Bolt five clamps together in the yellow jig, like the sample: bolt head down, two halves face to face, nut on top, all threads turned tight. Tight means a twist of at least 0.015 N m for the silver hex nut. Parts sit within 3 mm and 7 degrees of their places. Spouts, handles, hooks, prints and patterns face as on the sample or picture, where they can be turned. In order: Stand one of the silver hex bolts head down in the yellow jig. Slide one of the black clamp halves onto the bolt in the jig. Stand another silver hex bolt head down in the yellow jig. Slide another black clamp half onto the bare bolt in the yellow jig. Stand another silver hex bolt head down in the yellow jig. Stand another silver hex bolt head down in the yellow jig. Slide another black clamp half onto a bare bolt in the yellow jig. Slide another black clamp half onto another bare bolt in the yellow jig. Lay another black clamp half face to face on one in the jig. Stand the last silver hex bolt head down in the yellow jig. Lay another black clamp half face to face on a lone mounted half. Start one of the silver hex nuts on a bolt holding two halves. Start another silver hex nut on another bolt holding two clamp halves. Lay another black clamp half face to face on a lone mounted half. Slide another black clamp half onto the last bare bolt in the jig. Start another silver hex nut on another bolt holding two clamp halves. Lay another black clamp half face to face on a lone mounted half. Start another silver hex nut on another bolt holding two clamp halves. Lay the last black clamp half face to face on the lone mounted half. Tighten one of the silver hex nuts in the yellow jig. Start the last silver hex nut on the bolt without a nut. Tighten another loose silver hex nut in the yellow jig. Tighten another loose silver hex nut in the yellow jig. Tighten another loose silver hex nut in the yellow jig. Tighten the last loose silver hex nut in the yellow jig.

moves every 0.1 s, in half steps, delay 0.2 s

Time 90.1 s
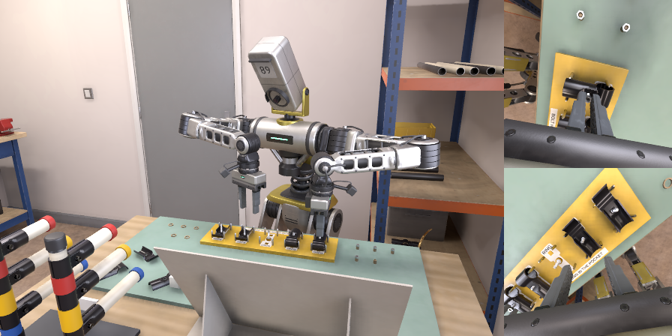C517 R494618523500600500433500574050e444558575 L547629500500600500470500405009e619569503

L500504500
hold
hold
L500504500500506500500
L500502500500548500500
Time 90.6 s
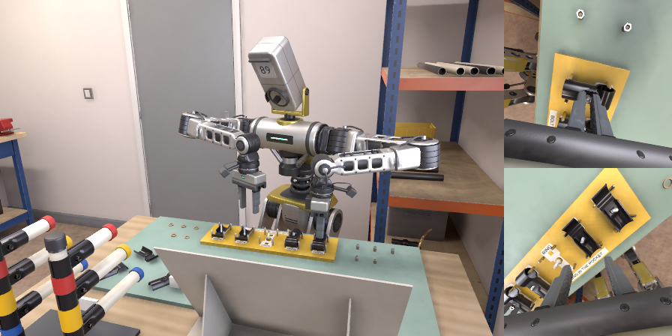C517 R494618524500600500433500574050e444558575 L547631500500600500470500405009e619569503

L500502500500594500500
L500502500500616500500
L500502500500620500500
L500502500501620498500e498494499
L500502500501620498500
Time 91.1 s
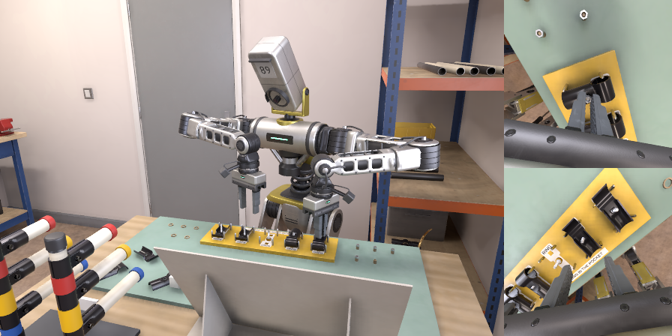C517 R494618524500600500433500574050e444558575 L547631500500600499416500446009e619569503

L500502500500620500500
L501502498500620500500
L500502500500620500500
L500502500500620500500e496496500
L500502500500620500500
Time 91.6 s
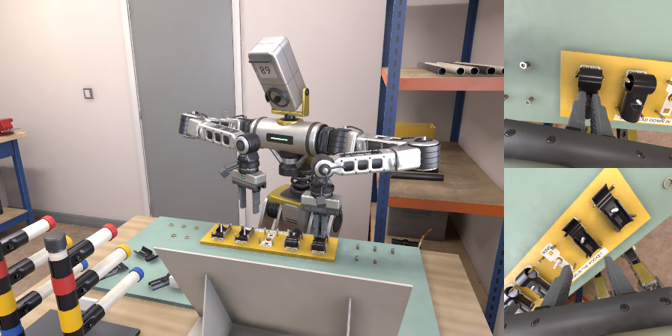C517 R494618524500600500433500574050e444558575 L547631500500600500415500552009e619569503

L500502500500620500500
L500502500500620500500
L500502500500620500500
L500502500500620500500e500496500
L500502500498620499500
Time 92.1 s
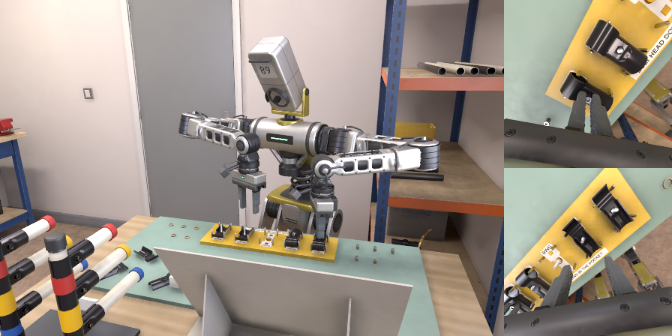C517 R494618523500600500433500574050e444558575 L547631500500600500510500599009e619569503

L500502500498618499500
L501502498500618500500
L501502498500620500500
L500502500500620500500e500498500
L500502500500620500500
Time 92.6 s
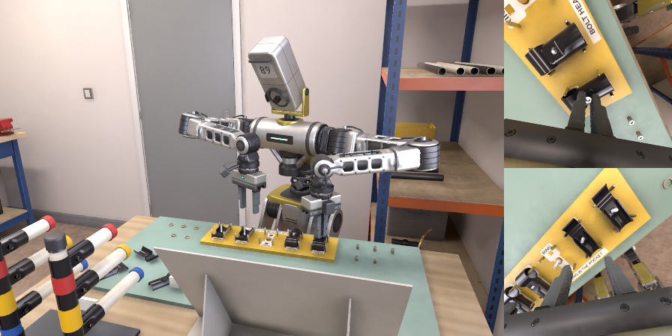C517 R494618524500600500433500574050e444558575 L547631500500600500594500534009e618569503

L501502498500620500500
L501502498500620500500
L500502500500612500510e502496501
L500502500500570500508
hold
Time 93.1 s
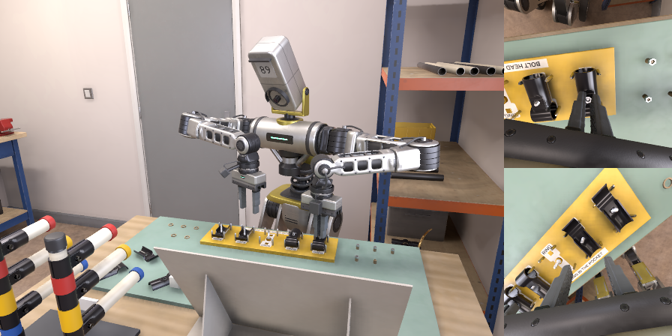C517 R494618524500600500433500574050e444558575 L547631500500600500572500431009e619570503

hold
L500500500500500500500
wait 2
L500486500
L495470497
L475462484
